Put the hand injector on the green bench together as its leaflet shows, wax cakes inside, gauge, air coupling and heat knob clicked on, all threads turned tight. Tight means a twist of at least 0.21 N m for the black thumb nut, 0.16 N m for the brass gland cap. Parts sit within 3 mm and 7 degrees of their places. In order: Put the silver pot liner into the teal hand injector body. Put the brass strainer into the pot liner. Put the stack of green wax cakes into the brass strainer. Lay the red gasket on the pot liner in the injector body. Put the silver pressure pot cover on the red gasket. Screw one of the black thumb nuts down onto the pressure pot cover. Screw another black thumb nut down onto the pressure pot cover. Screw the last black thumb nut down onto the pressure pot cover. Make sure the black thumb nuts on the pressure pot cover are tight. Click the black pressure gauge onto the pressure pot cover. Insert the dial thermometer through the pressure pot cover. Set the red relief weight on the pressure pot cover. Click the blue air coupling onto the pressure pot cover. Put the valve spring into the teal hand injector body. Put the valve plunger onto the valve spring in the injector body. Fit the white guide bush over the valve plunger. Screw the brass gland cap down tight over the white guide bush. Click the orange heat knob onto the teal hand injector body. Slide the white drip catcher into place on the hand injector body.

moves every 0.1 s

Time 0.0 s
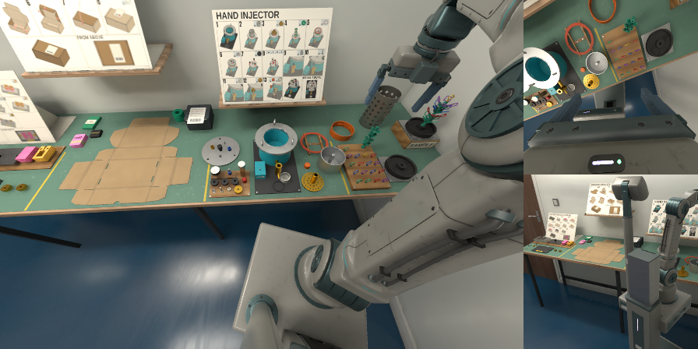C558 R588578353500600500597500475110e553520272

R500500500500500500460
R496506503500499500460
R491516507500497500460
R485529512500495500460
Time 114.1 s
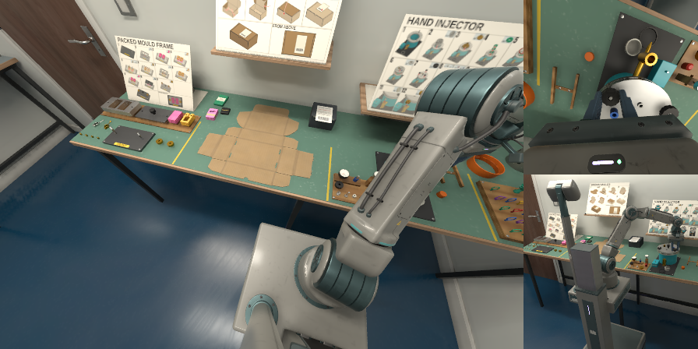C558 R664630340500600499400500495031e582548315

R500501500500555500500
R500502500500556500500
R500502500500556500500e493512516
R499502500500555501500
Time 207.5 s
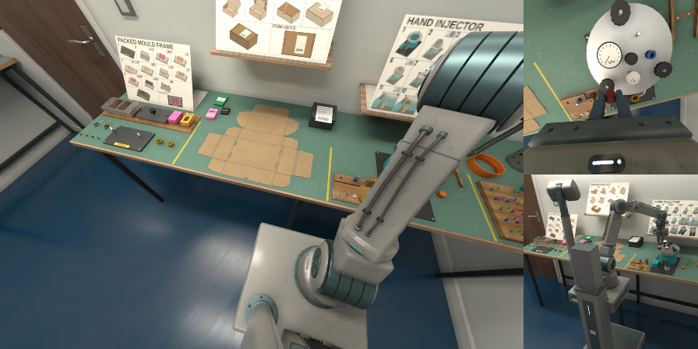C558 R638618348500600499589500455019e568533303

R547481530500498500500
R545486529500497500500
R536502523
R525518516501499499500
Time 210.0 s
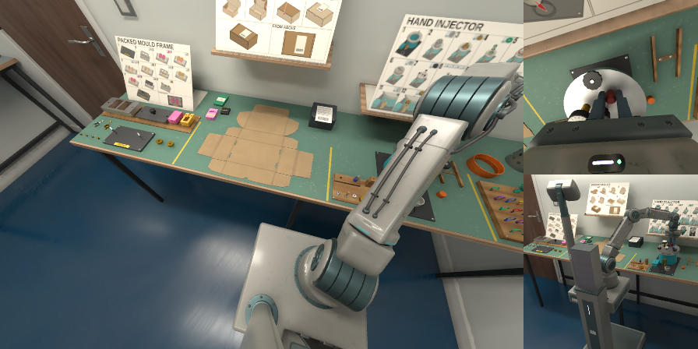C558 R659629362500600500591500458019e586552317

R500500500500500500509
hold
hold
R500498499
R500488500
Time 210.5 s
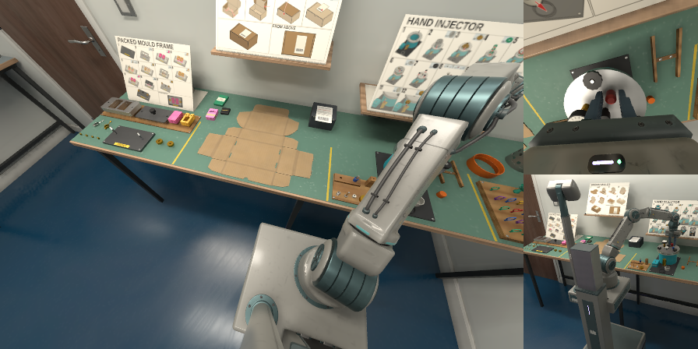C558 R659629362500600500591500458028e586551317

R499475500e496496498
R493466498
R484466495500499500497
R471479490
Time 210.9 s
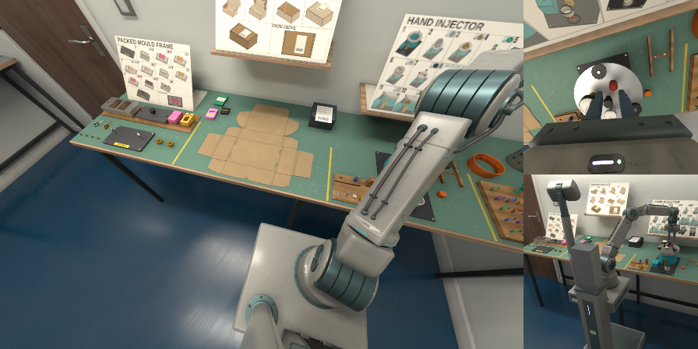C558 R656617361501600500591499459027e582547314

R458495486500498500500
R449507484
R446511482500498501500
R446514482499498501500
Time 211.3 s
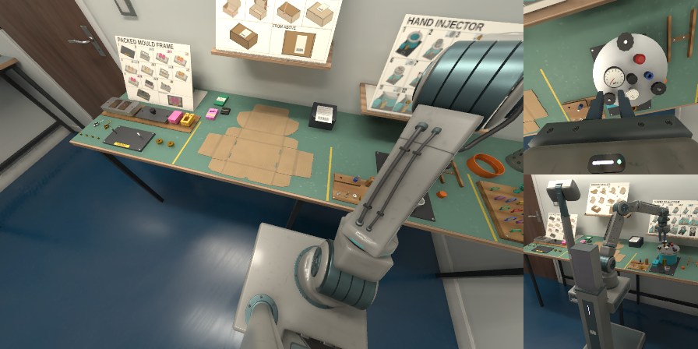C558 R637618354500600500592500461025e568534305

R446514482499498500500
R445514482500498500500
R445514481500497501500
R448517482
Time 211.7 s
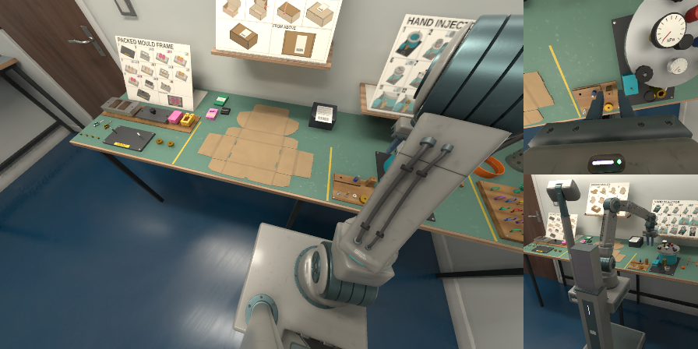C558 R613624346500600500593500464025e556525292

R451521484499498500500
R463528488
R477533492e494502507
R490531497500500501500
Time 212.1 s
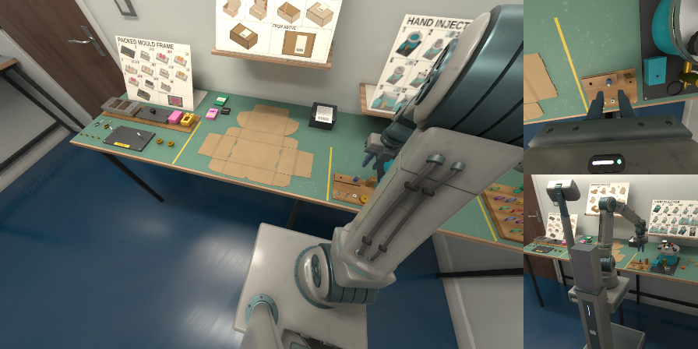C558 R597635341501600500594499466025e552523287

R497524499
R500513499
hold
hold
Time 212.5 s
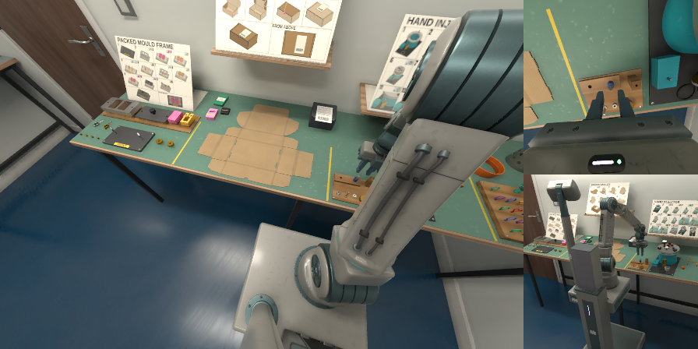C558 R596642340500600500594500466025e552525291

hold
R500509500
R500518500
R500522501
